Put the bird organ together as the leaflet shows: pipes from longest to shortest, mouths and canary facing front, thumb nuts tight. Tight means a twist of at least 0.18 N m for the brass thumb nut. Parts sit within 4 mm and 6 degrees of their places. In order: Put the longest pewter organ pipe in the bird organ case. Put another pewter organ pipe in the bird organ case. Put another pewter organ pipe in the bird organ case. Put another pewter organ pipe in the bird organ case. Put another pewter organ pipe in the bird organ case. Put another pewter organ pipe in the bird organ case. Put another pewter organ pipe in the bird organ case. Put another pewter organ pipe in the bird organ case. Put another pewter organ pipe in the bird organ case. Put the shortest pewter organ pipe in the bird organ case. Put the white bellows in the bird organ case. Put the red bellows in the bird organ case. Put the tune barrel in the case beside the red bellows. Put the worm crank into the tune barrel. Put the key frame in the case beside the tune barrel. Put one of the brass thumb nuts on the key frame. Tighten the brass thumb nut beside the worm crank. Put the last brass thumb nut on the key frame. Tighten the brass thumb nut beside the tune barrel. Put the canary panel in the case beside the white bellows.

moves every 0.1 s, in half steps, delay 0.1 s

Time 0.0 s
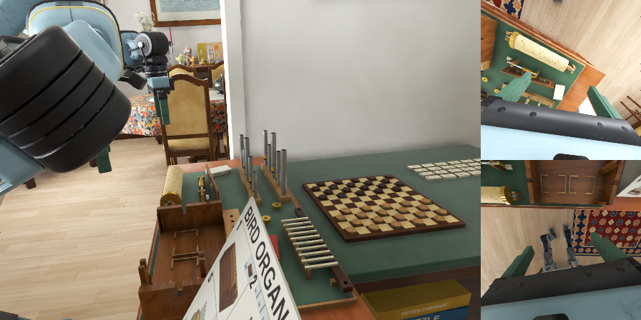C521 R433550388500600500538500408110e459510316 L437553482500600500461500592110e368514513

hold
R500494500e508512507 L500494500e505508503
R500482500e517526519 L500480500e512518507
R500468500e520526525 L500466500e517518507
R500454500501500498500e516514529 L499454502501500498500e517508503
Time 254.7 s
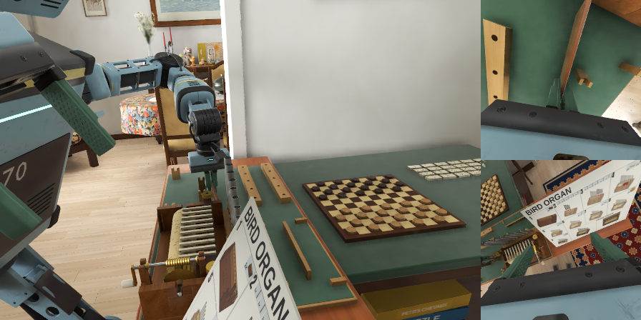C521 R466525306549587507495511401110e403512243 L474603453499600500403499475004e438518515

L524414509500502500500
Re500502500 L526404499e494462500
L517406483500504500500e507460488
L490422453e519464479
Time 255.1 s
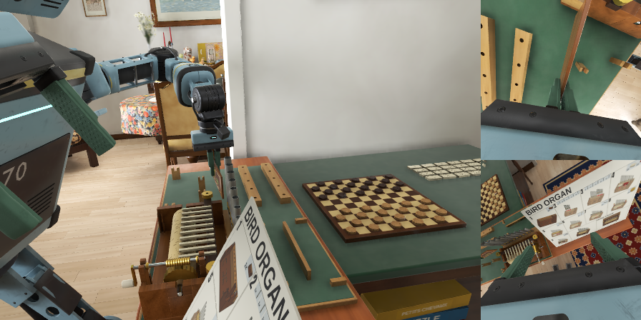C521 R466525307549587507495511401110e403512243 L478586454500600499403500476004e436513517

L466444426500504500500e532464467
L452460412e542464456
L448464409500502500500e544462450
L446464409500502500500
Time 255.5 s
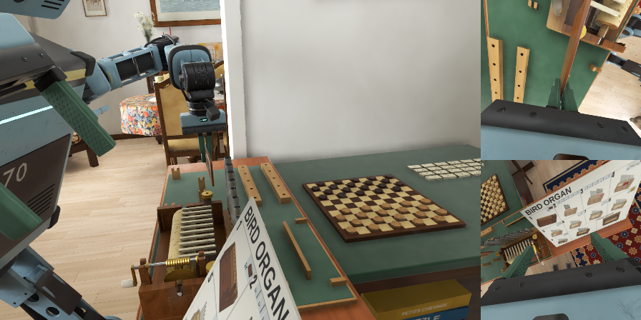C521 R465525306549587507495511401110e403512243 L472572440500600500402500478004e442504510

L446466407500504502500
L446466409
L448464409498502500500e538454420
L448466407498502500500
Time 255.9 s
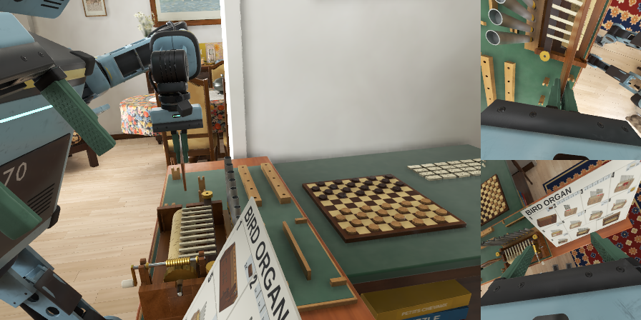C521 R466525306549587507495511401110e403512243 L460565420500600501402500480004e452496496

L451474405500504500500
L467494402
L485520401498502502500e535494394
L496552418498502502500
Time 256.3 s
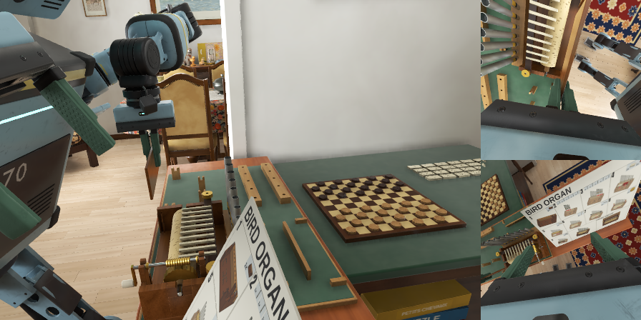C521 R465525306549587507495511401110e403512243 L450559402501600501402501482004e460488474

L503572442498502500500
L503566472
L502548492
L500524500
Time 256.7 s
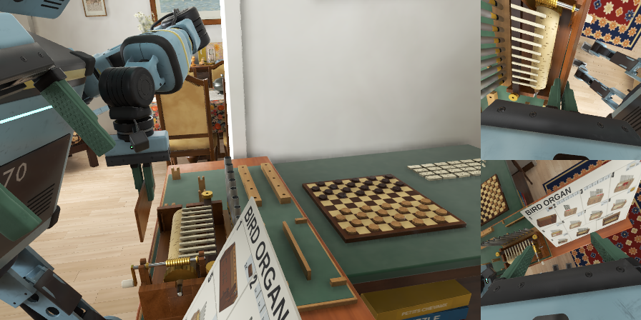C521 R466525306549587507495511401110e403512243 L449572386499600501401500484004e466493458

L500508502
hold
hold
L502510500500502500500
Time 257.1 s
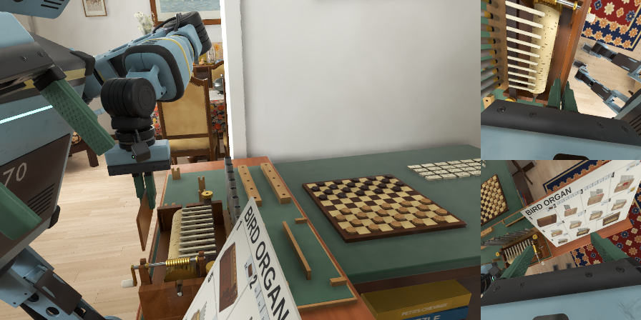C521 R466525306549587507495511401110e403512243 L449576386500600500401500484004e467495457

L500520500500504500500
L500528500
L500530500500502500500e504510492
L500530500
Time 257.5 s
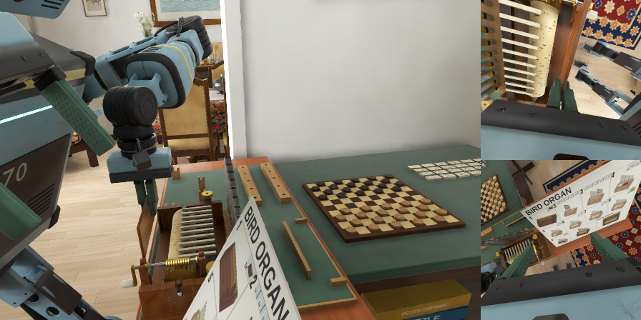C521 R466525306549587507495511401110e403512243 L449580386500600500401500485004e468497456

L500524500
hold
L500502500
L500500500
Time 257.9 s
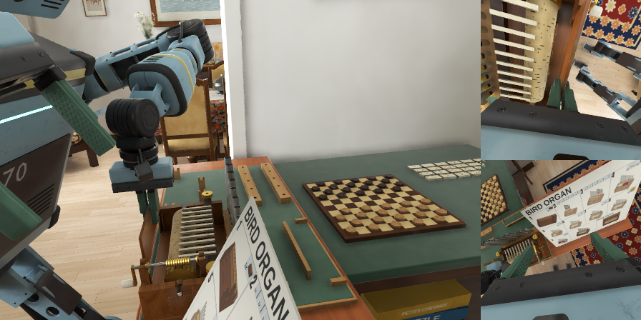C521 R466525306549587507495511401110e403512243 L449584386500600500401500486004e469500455

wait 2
L500504498
L500508496
L500510496
L500510496
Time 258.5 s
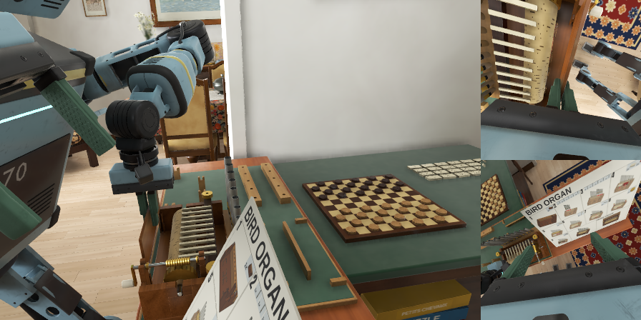C521 R466525306549587507495511401110e403512243 L449585386500600500401500486004e469500454

L500500500
L500496500
hold
L500500500
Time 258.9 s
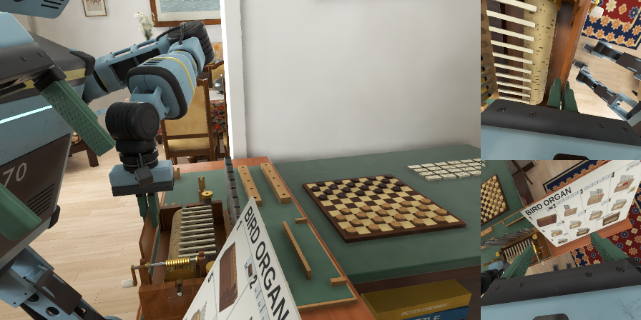C521 R466525306549587507495511401110e403512243 L450586385500600500401500486004e469501454

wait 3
L500498498
hold
hold
L500502498
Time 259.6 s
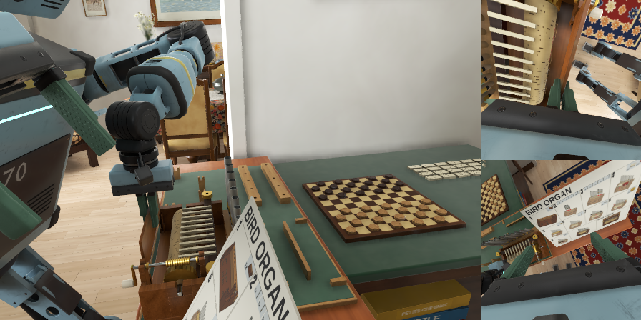C521 R466525306549587507495511401110e403512243 L450586385500600500401500486004e469500454

hold
L500502500
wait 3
L500502500
L500508500
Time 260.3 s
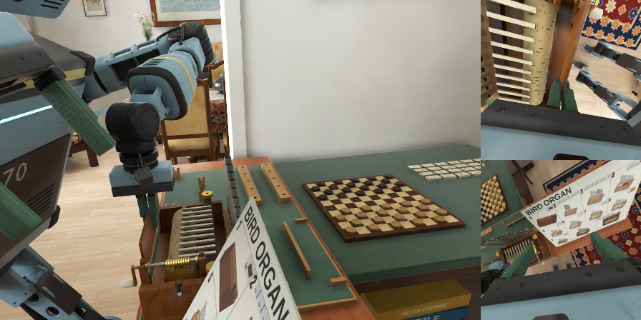C521 R466525306549587507495511401110e403512243 L450586385500600500401500486004e469501454

L500512500
L500512500
L500510500
L500510500
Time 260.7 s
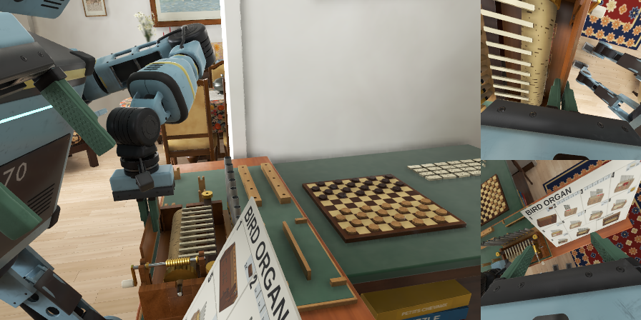C521 R466525306549587507495511401110e403512243 L450588385500600500401500486004e470502453

L500510500
L500512500
L500512500
L500510500
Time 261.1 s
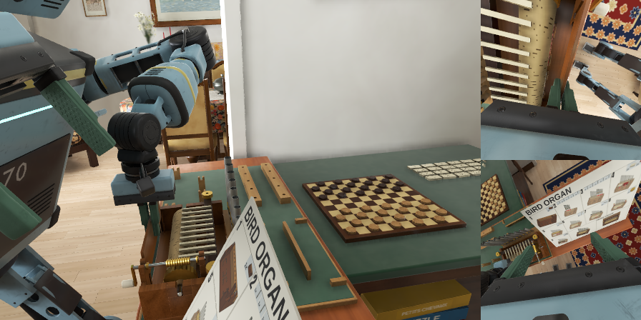C521 R466525306549587507495511401110e403512243 L450591385500600500401500486004e470504453

L500510500
L500512500
L500512500
L500510500
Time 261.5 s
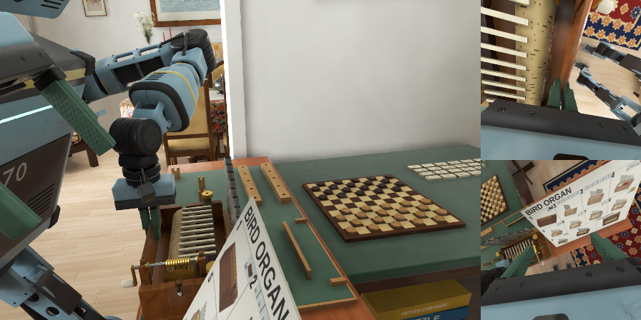C521 R466525306549587507495511401110e403512243 L450593385500600500401500486004e470505452

L500510500
L500512500
L500512500
L500510500
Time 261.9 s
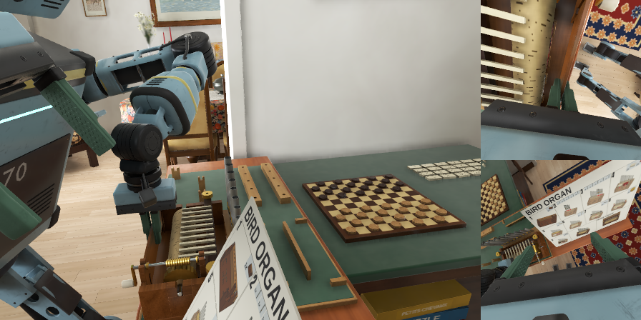C521 R466525306549587507495511401110e403512243 L450596385500600500401500486004e471507452

L500510500
L498512500
L498512500
L500510500
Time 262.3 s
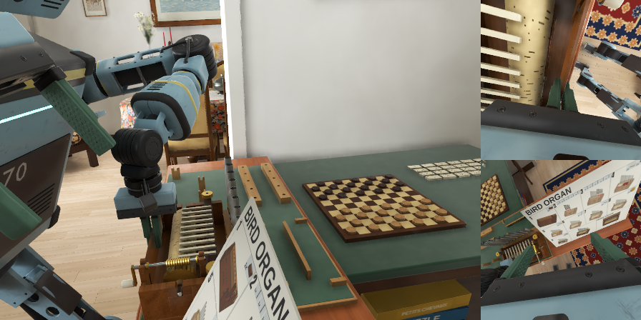C521 R466525306549587507495511401110e403512243 L449598385500600500401500486004e471509451

L500510500
L500510500
L500512500
L500510500e500500494
